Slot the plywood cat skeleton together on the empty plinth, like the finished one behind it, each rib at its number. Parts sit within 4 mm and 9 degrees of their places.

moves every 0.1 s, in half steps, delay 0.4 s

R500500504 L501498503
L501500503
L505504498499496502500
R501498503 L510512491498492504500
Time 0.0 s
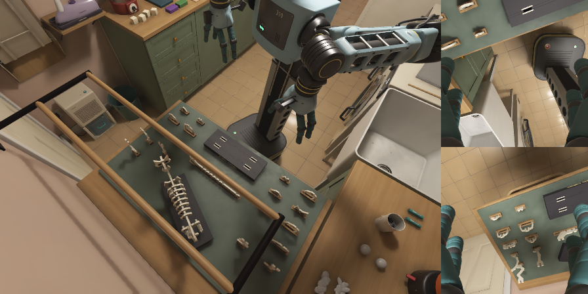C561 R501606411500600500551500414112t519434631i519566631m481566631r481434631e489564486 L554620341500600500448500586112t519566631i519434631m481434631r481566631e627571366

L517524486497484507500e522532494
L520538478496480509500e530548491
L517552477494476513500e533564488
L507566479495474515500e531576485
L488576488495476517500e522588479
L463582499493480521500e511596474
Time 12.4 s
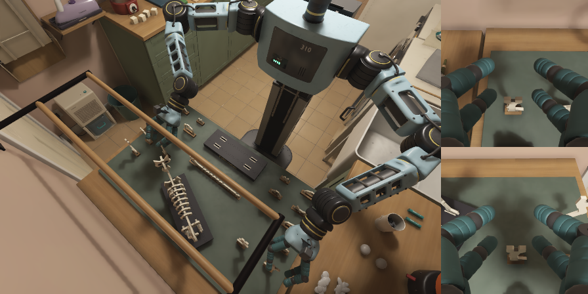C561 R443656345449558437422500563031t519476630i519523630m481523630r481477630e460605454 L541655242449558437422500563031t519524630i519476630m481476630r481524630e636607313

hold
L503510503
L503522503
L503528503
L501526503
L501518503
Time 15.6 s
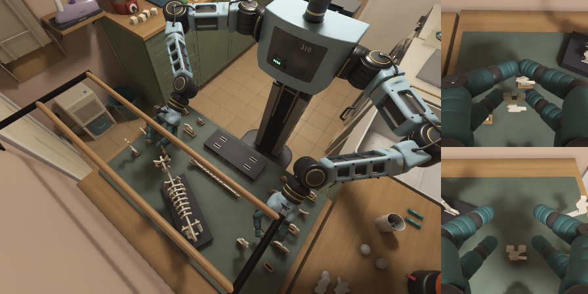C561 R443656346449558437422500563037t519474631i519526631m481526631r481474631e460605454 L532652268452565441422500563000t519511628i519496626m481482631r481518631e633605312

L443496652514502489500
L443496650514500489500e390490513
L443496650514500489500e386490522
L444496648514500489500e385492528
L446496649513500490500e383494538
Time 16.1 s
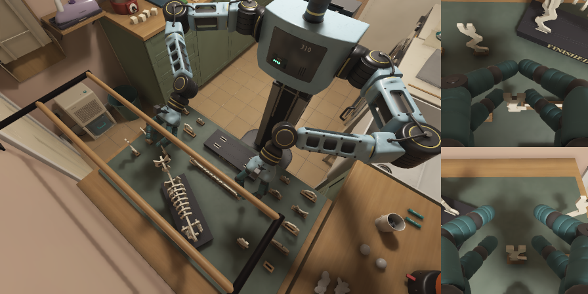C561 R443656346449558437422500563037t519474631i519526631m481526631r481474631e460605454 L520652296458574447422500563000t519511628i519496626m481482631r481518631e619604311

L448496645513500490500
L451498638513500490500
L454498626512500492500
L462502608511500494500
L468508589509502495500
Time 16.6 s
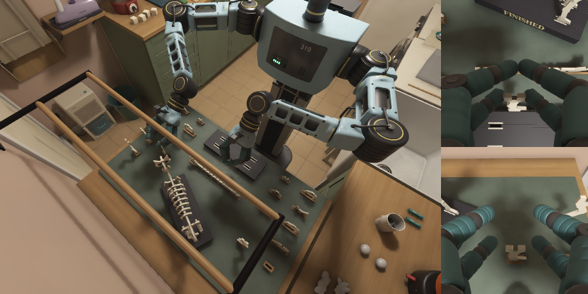C561 R443656346449558437422500563037t519474631i519526631m481526631r481474631e460604454 L508652328464581454422501563000t519511628i519496626m481482631r481518631e593602317

L477514568507500494500
L484518552506502496500
L490522533
L497524516
L501520507
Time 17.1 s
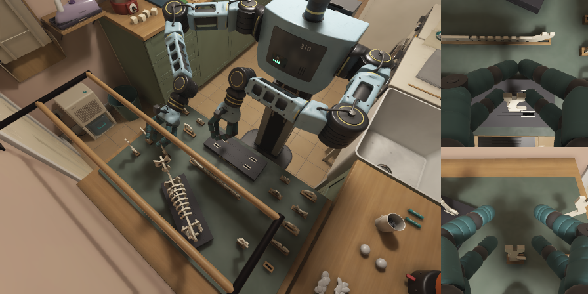C561 R443656346449558436422500563037t519474631i519526631m481526631r481474631e460604454 L500652349468586460422500562000t519511628i519496626m481482631r481518631e579602325

hold
hold
hold
hold
hold
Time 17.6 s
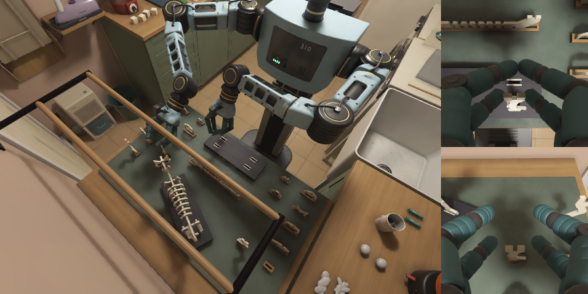C561 R443656346449558436422500563037t519474631i519526631m481526631r481474631e460604454 L498657355470588462422500563000t519511628i519496626m481482631r481518631e574605329

hold
L505498498
L506498496
hold
hold
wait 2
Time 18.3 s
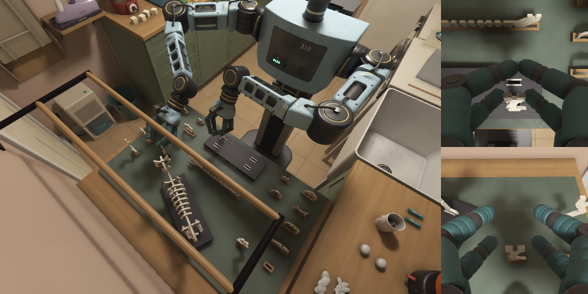C561 R443656346449558436422500563037t519474631i519526631m481526631r481474631e460604454 L498657355470588462422500563000t519511628i519496626m481482631r481518631e574605329

L500504500
L497508497497500501500
L495510496
L496508494
hold
L501502498497500503500
L508498506490500509500
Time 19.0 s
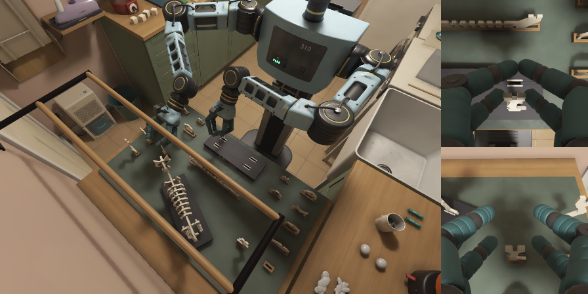C561 R443656346449558436422500563037t519474631i519526631m481526631r481474631e460604454 L498658355469587462423500563000t519511628i519496626m481482631r481518631e574605329

L515494515483500514500
L521492522476500520500
L525490528470500524500
L528492532466500527500
L531492535464500528500e473478527
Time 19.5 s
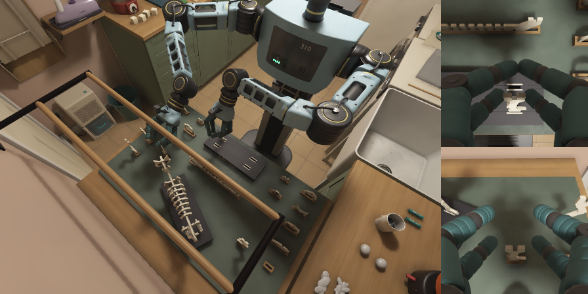C561 R443656346449558436422500563037t519474631i519526631m481526631r481474631e460604454 L497659354468585459423501563000t519511628i519496626m481482631r481518631e574605329

L532494538463500530500e467464536
L532494538466500529500e460460548
L525498528473500521500e467470540
hold
hold
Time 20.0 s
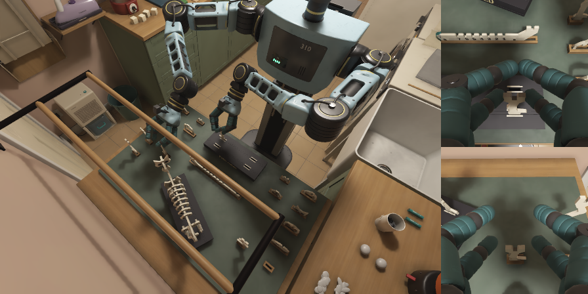C561 R443656346449558436422500563037t519474631i519526631m481526631r481474631e460604454 L501657359455569443422501563000t519511628i519496626m481482631r481518631e571602332

hold
hold
hold
R504510502 L504502502e498494504
R503522503 L504508502e498488504
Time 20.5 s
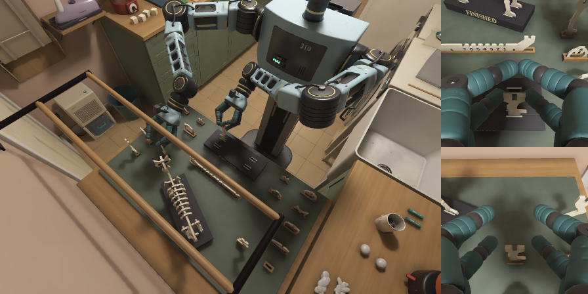C561 R443656346449558436422500563037t519474631i519526631m481526631r481474631e460604454 L504656364448555435422501563000t519511628i519496626m481482631r481518631e567598337

R503530503 L504512502e493488510
R501528503 L504514502e493490512
R502518501 L504514502e493494510
L506514501
R504502500
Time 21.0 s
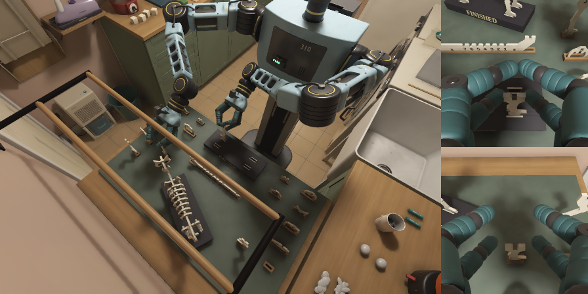C561 R443658346449558436422500563037t519474631i519526631m481526631r481474631e460605454 L504657364448555435422501563000t519511628i519496626m481482631r481518631e567597337

hold
hold
hold
hold
hold
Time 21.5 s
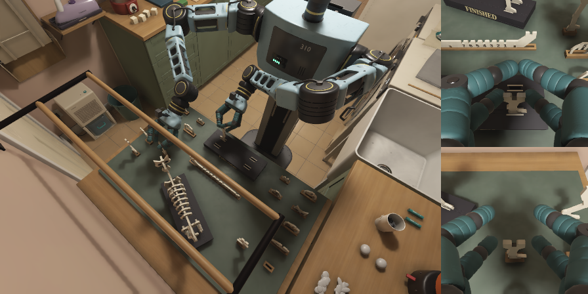C561 R443661346449558436422500563037t519474631i519526631m481526631r481474631e460607453 L505659364448555435422501563000t519511628i519496626m481482631r481518631e566596339

hold
R503496499
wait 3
R504500502t500505500i500494500m500495500r500506500
Lt500507502i500491503m500506498r500494498
R504502502t500505500m500495500 Lt500522504i500474506m500488501r500512501
Rt500505500i500494500m500495500r500506500 Lt500530503i500463505m500476500r500524500
Rt500505500m500495500 L502498501t500525501i500469502m500474500r500525500
Rt500503499i500495498m500495498r500505498 L502492501i500481500m500483500
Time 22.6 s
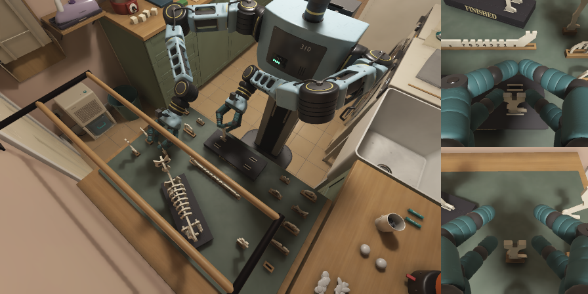C561 R443661346449558436422500563032t519476631i519524631m481524631r481476631e460607453 L505660364448555435422501563000t519511628i519495626m481482631r481518631e566596339

Rt500505497i500491496m500490496r500510496 L502478501r500508500
R503496499t500508497i500486495m500484494r500516494 L506462496
R503482499t500507497i500488495m500484494r500516494 L516456474503500497500
R506464501i500492497 L530460446507500494500
R523448501503500497500 L545478411512500492500
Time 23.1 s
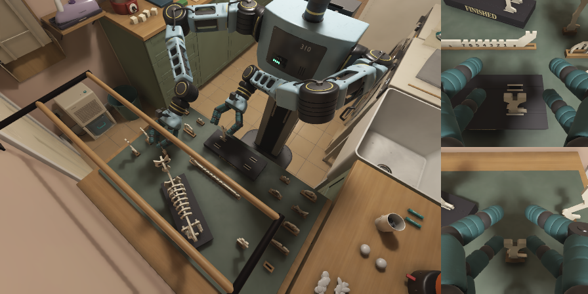C561 R443662346449558436422500563017t519483631i519516630m481519631r481481631e460607453 L505659364448555435422501563069t519543631i519458631m481457631r481543631e566596339

R548444501509500493500t500501500i500499500 L559500384516500489500
R588454499517500486500 L568514368519498486500
R621470498524500480500 L573522362520498485500
R644482500530500476500t500493504i500512505m500498501r500501501e507470433 L574524360520498485500
R652490503533500475500e511466424 L574526360520500485500
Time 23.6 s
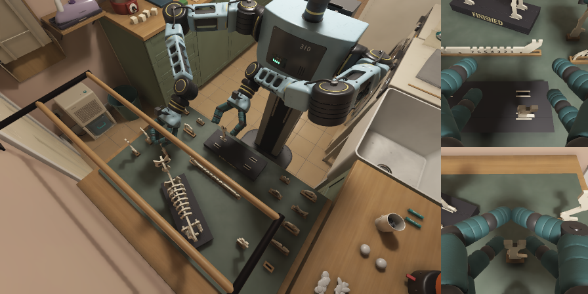C561 R443658346449558437422500563000t519490627i519504626m481518630r481482631e460605453 L508653358449558436423501563072t519544631i519456631m481456631r481544631e572591332

R647492503533500475500m500497501 L574526360520500485500
R638494503530500476500r500504499 L573526362519500486500e641504472
R618498504527500479500m500495499 L571526361519500486500e629504484
R600504502521500483500 L571526361519500486500
R577514503517500486500m500495498r500505499 L570524360520498485500
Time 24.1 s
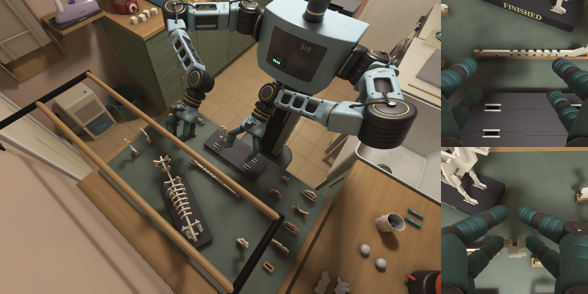C561 R464652346457572446422501563011t519485631i519512630m481519632r481481632e460600446 L520657331456570444422501563072t519544631i519456631m481456631r481544631e599589316

R558518501513500490500m500494498 L568526364517498486500
R536522503508500492500r500506498 L560530382515498487500
R521524502m500494498r500507498 L546536409511500490500
R507520503 L531540444
R503512503m500493497r500507497 L516536474
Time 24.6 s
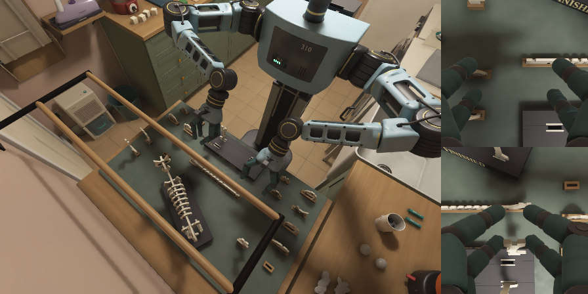C561 R488653346467586460422500563017t519483631i519516631m481518632r481481632e464596431 L535663302464582456422500563072t519544631i519456631m481456631r481544631e627591313

Rr500508497 L506526492
L503512499500500500500
Rm500492497r500509497
hold
hold
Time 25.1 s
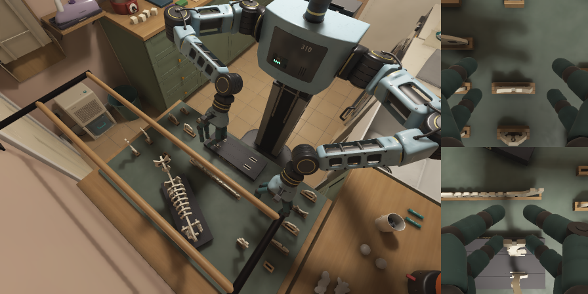C561 R491657346470587462422500563017t519483631i519516631m481518632r481481632e465598430 L543670287468587461422500563072t519544631i519456631m481456631r481544631e631594313

Rm500491497r500509497
Rr500510497
R498498504m500490497 L498498504
R498500504 L496498505
Rr500511497
R498500504m500489497
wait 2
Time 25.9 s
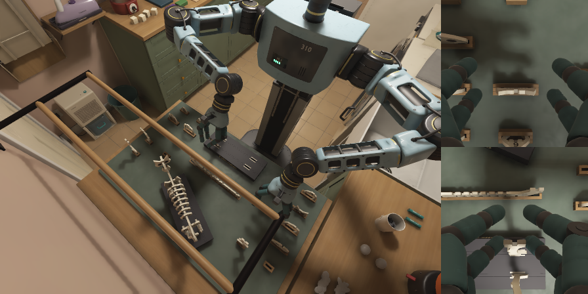C561 R491657346470587462422501563017t519483631i519516631m481518631r481482631e465598430 L543672287468587461422500563072t519544631i519456631m481456631r481544631e631595313

Rm500488496r500512496
hold
R501500503503498499500
R500500504506498496500m500487496r500513496
R498502504509498495500
R497506501
R496510498r500513495
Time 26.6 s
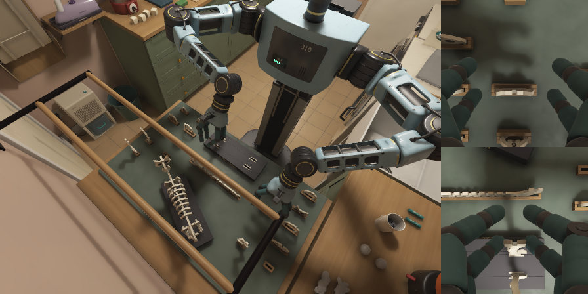C561 R491657346470587462422501563017t519483631i519516631m481518631r481482632e465598430 L542672287468587461422500563072t519544631i519456631m481456631r481544631e631595313

R495510496m500486495r500514495
R495506496
hold
R501500503494500504500m500485495
R508496512486500511500
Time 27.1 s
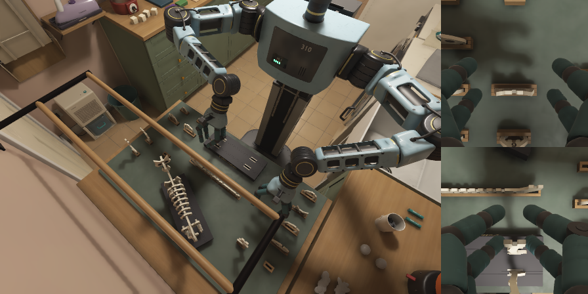C561 R490658346472589465422500562017t519483631i519516631m481518632r481482632e465598429 L542672287468587461422500563072t519544631i519456631m481456631r481544631e631595313

R515494522478500516500r500515494
R520492528473500523500m500484494
R525492533467500525500
R528492536466500529500
R529492539464500528500
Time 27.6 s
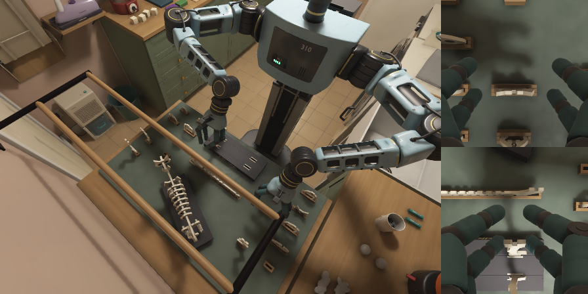C561 R490659346469587462422500562017t519483631i519516631m481518632r481482632e464599430 L542672287468587461422500563072t519544631i519456631m481456631r481544631e631595313

R531494540463500530500m500483494r500516494
R529496534468500523500
R520498524478500516500
Rm500483493
Rm500482493
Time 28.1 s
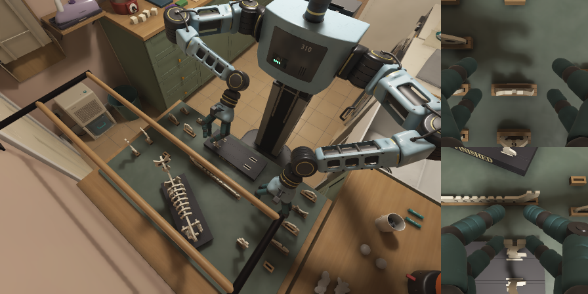C561 R495657352455571445422499562017t519483631i519516631m481518632r481482631e464600432 L542672287468587461422500563072t519544631i519456631m481456631r481544631e631595313

R501498503r500517493
hold
hold
R501504503m500481493 L501514503
R501508503 L502530501e484506497
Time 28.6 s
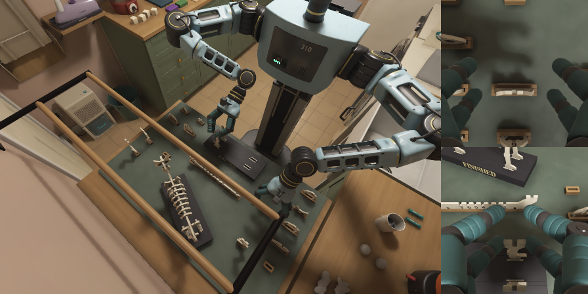C561 R497656355450559437422500562017t519483631i519516631m481518632r481482631e464602430 L542672287468587461422500563072t519544631i519456631m481456631r481544631e631595313

R503514503m500481492r500518493 L502546501e480516496
R503516503 L502552501e485524495
R503516503 L501548503e491530496
R501514503m500481492r500518492 L503538503e493530497
Rm500480492r500519492 Le496520498
hold
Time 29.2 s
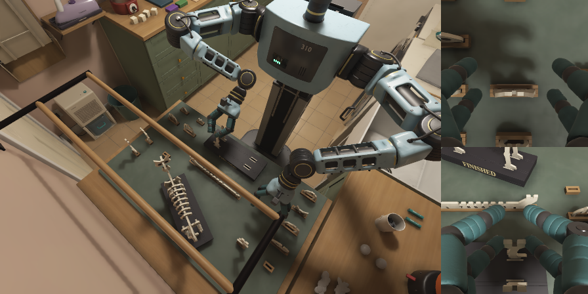C561 R498657355450559437422500562017t519483631i519516631m481518631r481482631e464603430 L542676287469587461422500563072t519544631i519456631m481456631r481544631e629597312

L501502503
hold
Rm500480491
Rr500520492
Rt500495500i500506500m500485493r500514493 Lt500494500i500505500m500505500r500495500
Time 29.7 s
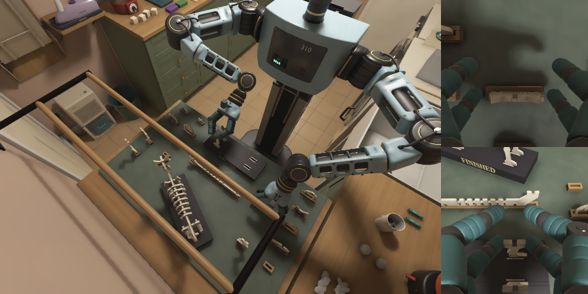C561 R498660355450559437422500562017t519483631i519516631m481518631r481482631e464604430 L543682287468587461422500563072t519544631i519456631m481456631r481544631e629600312

Rt500483500i500518500m500498496r500501496 L501500503t500490500m500510500r500490500
Rt500482499i500518500m500503496r500497496 L499502502t500495500i500505500
Rm500506497r500494497 Lt500495500i500505500m500504500r500496500
Rm500508499r500492499 Li500505500m500500499r500500499
R501498503m500512502r500489502 L501500503t500499500i500501500m500501500r500499500
R501494503m500512503r500489503 Lt500497499i500505499m500507499r500493499
R501478503m500509503r500491503 Lt500493499i500511499m500513499r500487499
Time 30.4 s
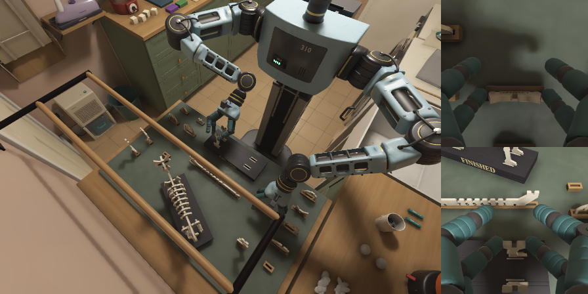C561 R498660355450559437422500562048t519467631i519531631m481520628r481480628e464604430 L543682287468587461422500563060t519537631i519461631m481463632r481537631e628600312

R495464502 L501496503t500490498i500516498m500518497r500482497
R465458500 L501482503t500502501i500499501m500502500r500498500
R431464498r500499500e479468567 L500466504m500502500r500498500
R391474494m500501500 L493454517500508500500t500506501i500492501r500497500
R365484494 L484450532500518500500m500504500r500496500
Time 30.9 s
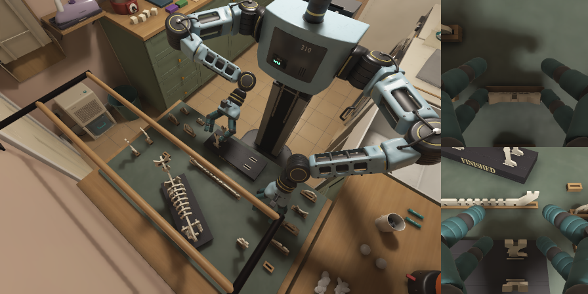C561 R498658355450559437422500562055t519464631i519535631m481534631r481466631e464603430 L543683287468587461422500563044t519530630i519470630m481464631r481536631e628600312

R349490491497500501500 L470454554500530500500r500495500
R343492490 L461458570500542500500m500505500
R341492490 L455462583500548500500r500494500
R341492490 L454462587500552500500m500506499
R341492490 L453464588500554500500
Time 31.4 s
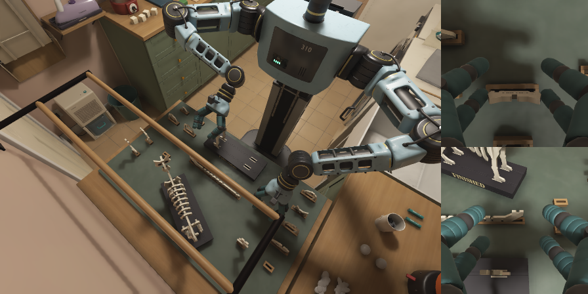C561 R482653354450559437422500562055t519464631i519535631m481535631r481465631e461599446 L541676290467587463425500567051t519534631i519467631m481463631r481537631e630597312

R343492490e502496531 L453464588500554500500m500507499r500493499
R343492490497502501500e502492512 L452464590500554500500
R343492490 L452464590502554501500m500507499
R343492490 L453464588502554501500m500508499r500492499
R347494490 L451464588502554501500e458480501
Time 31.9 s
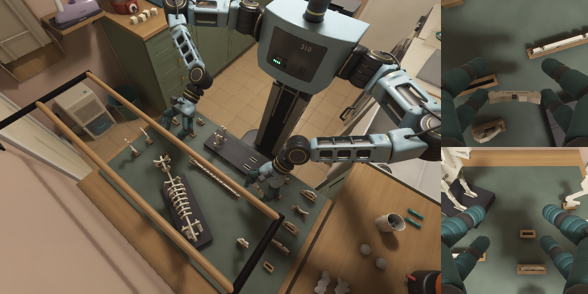C561 R451652351450559437422500562055t519464631i519535631m481536631r481465631e460599458 L532669305457587475450500587051t519534631i519466631m481464631r481536632e627595312

R369504491498500504500 L450464590502554501500r500491499e451482503
R397516492 L451462588500554500500m500509499e448484504
R434526495 L453462588502554501500e447488505
R469530497 L453462588501554503500r500490499
L452464590501554503500m500510499
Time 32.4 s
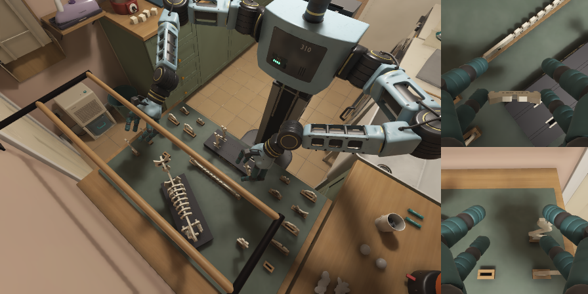C561 R424651350449559437422501563055t519464631i519535631m481536631r481465631e460598458 L524663321451587490480500598051t519534631i519466631m481464631r481536631e622592312

R500514500 L453464588501554503500r500489498
L453464588500552500500m500511499
L454464585502552501500
L456466581502548501500r500489498
L458470576502546501500m500512499
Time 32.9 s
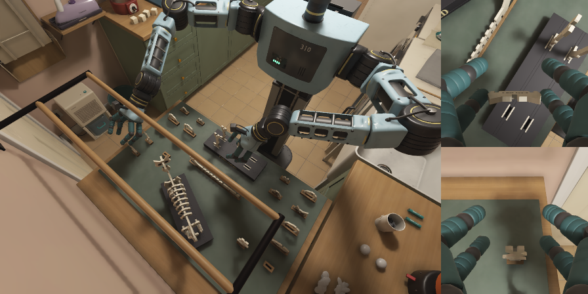C561 R410655349449557436422500563055t519464631i519535631m481536631r481465631e460600453 L513655340451587510519500598051t519534631i519466631m481464631r481536631e610589314

L466478564502538501500r500488499
L472488553500532500500m500513499
L480498541499524502500
L486508531499520502500m500513498
L491516520m500513498r500487498
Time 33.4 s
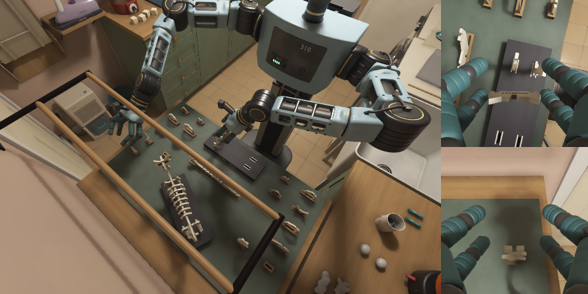C561 R409656348449557436422500563055t519464631i519535631m481536631r481465631e460600453 L504649356457587525550499586051t519534631i519466631m481464631r481535631e598590316

L497520512m500514498
R504498500 L500518504r500486498
hold
hold
Lm500515498r500485498
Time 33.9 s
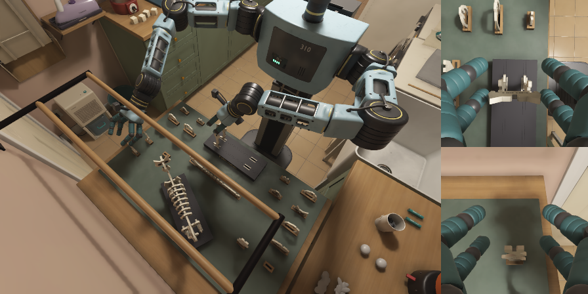C561 R410656349449557436422500563055t519464631i519535631m481536631r481465631e460600453 L500650363461587531563500578051t519534631i519466631m481465631r481536631e592593318

Lm500515497
hold
Lr500484497
Lm500515497
R504496500 L505498498
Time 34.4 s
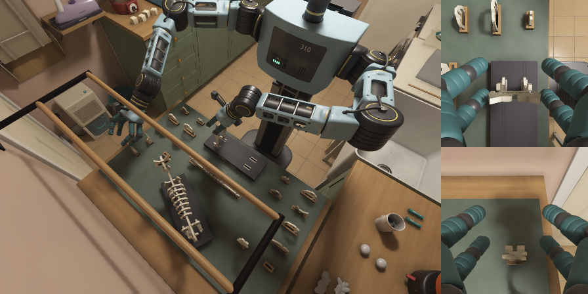C561 R410656348449557436422500563055t519464631i519535631m481536631r481465631e460600453 L499652363461587532563500578051t519534631i519466631m481465631r481536631e592594318

R507496499 Lm500516497r500483497
L507500499
hold
L504500500m500517497
Lr500482497
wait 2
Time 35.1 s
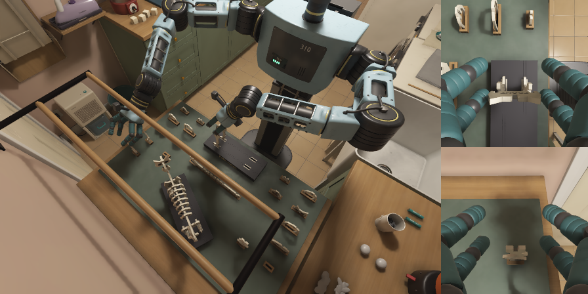C561 R410656348449557436422500563055t519464631i519535631m481536631r481465631e460600453 L500652363461587532563500578051t519534631i519466631m481465631r481536631e592594318

R501510503t500505501i500495500m500495500r500505500 L502500501503502499500m500518497r500481497
R500522504501500498500 L502504501503502497500
R500530504t500505500i500495500m500495500r500505500 L502506501e492502503
R503528503t500505500i500495500m500495500r500505500 L502510501503502499500
R504518502t500501500i500498500m500498500r500502500 L502510501m500519497r500480497
R504510502t500505499i500493499m500493499r500507499 L503514499
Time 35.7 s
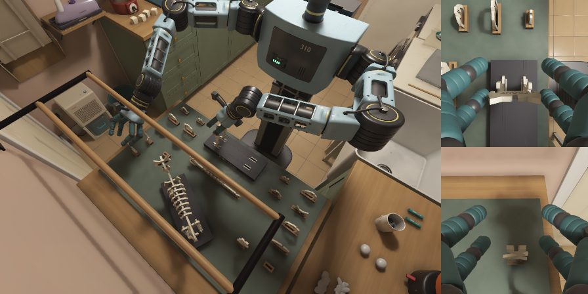C561 R410657348449557436422500563048t519468631i519532631m481533631r481467631e460601453 L500652363462587532563499577051t519534631i519466631m481465631r481535631e592594318

Rt500501500i500499500m500499500r500501500 L504516500r500480496
Rt500504499i500494499m500494499r500506499 L504518500
Rt500500501i500501500m500500501r500500501 L504518502m500520497r500480496
Ri500501500m500500501r500499500 L502520501
Rt500499500m500501500r500498500 L502520501
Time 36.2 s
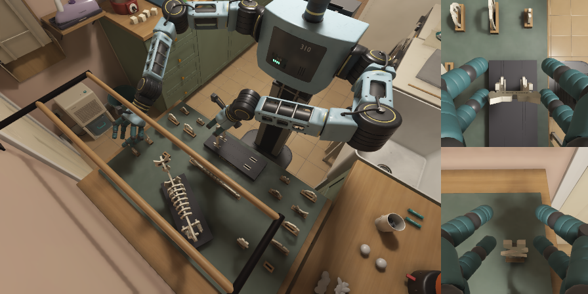C561 R410661349449558436422500563038t519473631i519527631m481527631r481473631e460602452 L500654363463586534564498577051t519534631i519466631m481465631r481535631e591594318

Rr500499500 L504520502m500521496r500479496
L504514500
Lr500479495
hold
Lm500522496
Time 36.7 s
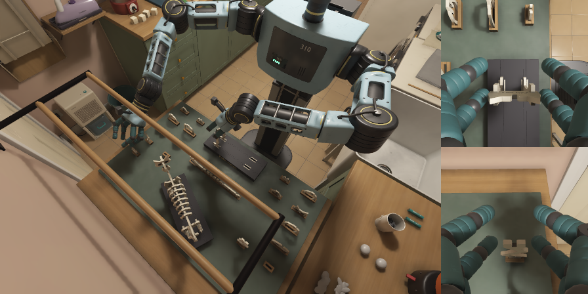C561 R410661349449558436422500563037t519473631i519526631m481526631r481473631e460602452 L499658363463586534564498577051t519534631i519466631m481465631r481535631e591597318

Lr500479495
Lr500478495
Rt500505500i500495500m500495500r500506500 Lt500506500i500493500m500516497r500484497
Rt500510500i500490500r500510500 Lt500518500i500482500m500503501r500498501
R504500502t500504500i500494500m500495500r500505500 Lt500518500i500482500m500499501r500502501
Rt500504500i500496500m500495500r500505500 Lm500495502r500505502
Rt500503500i500497500m500495500r500504500 Lm500493501r500507501
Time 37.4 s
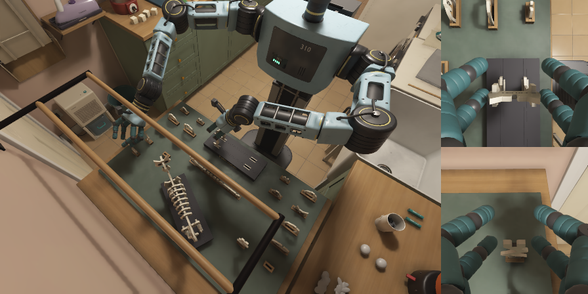C561 R410661349449558436422500563035t519474631i519526631m481525631r481474631e460602452 L500660363463586534564498577054t519535631i519465631m481464631r481535631e591597318

Rt500501500i500498500m500498500r500503500 L502498501m500489500r500511500
Rt500503499i500494498m500494498r500507497 L502492501m500488499r500512499
Rt500506498i500489496m500488496r500513495 L504478502m500490498r500509498
R504496500t500508497i500486495m500485494r500516494 L504462500r500506499
R504482500i500490496m500485494r500515494 L506448492500496500500r500503499
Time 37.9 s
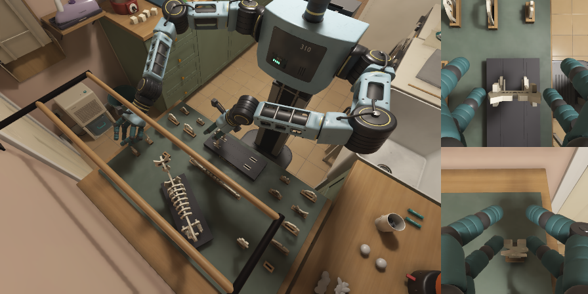C561 R410661349449558436422500563020t519482631i519518631m481520631r481481632e460602452 L500660363463586534564498577089t519553631i519448631m481457633r481543633e591597318

R506464501i500495498 L509440480499492502500
R522448499t500494503i500511505m500498501r500501501 L514448454499478506500
R546440494503500499500 L521464426498466510500
R584446487507500494500i500510504m500496500e503466499 L524476404498458514500
R620458480510500491500r500503499 L527482392498452514500
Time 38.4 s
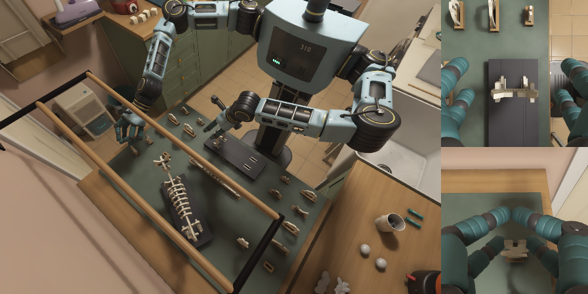C561 R410660349449558436422500563000t519490628i519505626m481518631r481483631e460602453 L500653362462586533563498578089t519553631i519447631m481447631r481553631e592594318

R643468477513500490500m500495499r500504499 L529482388498452514500e576480485
R655474476513500490500m500495499 L529482388498450514500e570482489
R658476477514500489500r500505499 L528484390497450516500
R660480478514500489500m500494498r500505498 L526486389497450516500
R661482476516500489500r500506498 L526488389495450515500
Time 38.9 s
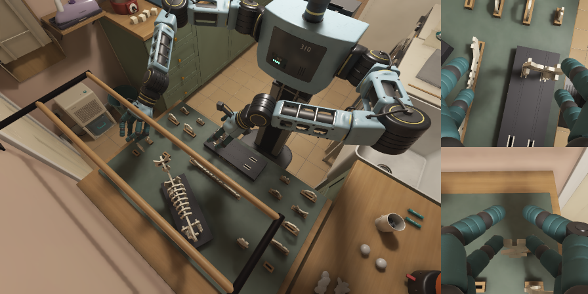C561 R425651346451562439422501563016t519484631i519516631m481519632r481481632e460596454 L503647344448583520540503591089t519553631i519447631m481447631r481553631e605591314

R661486476516498489500 L526490389495450515500
R661490476516498489500m500494498r500507498e521474417 L526494389495450515500
R663494477514500489500m500493498e528472412 L526496389497448516500
R662498479514500489500r500508498e534472406 L525500389497448516500
R660502478514500489500r500508497 L525504389497448516500
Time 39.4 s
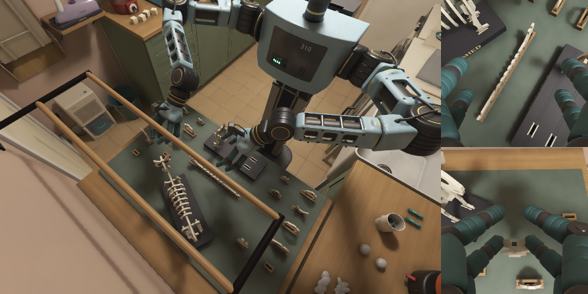C561 R455647342455571445422500563017t519484631i519516631m481518632r481481632e462591445 L508645322437577500508507599089t519553631i519447631m481447631r481553631e618589313

R660506478514500489500m500492497r500509497 L525508389496450514500
R658510477514500489500 L524510390496450514500e510516498
R656514478514500489500r500509497 L524514390496450514500e503518497
R653514479514500489500m500491497 L524516390497448516500e497520497
R643514482512500488500r500510497 L524516390497448516500
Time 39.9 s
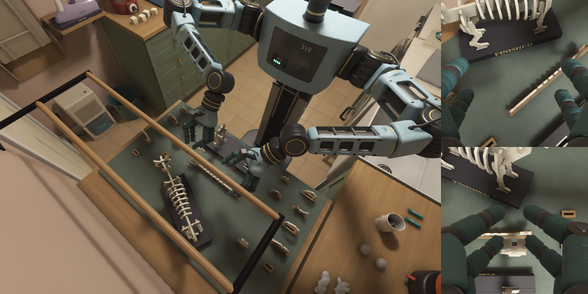C561 R482647337460578451422500563017t519484631i519516631m481518632r481482632e466587431 L512645302433571479477507597089t519553631i519447631m481447631r481553631e624591312

R634514482511498490500 L524516390495448515500
R613518486510498491500m500490497 L523516392495450515500
R594520489508498492500r500511496 L520518395495452515500
R571522492505500493500 L517526411496458514500
R554526495504500495500m500489496 L512534431498466510500
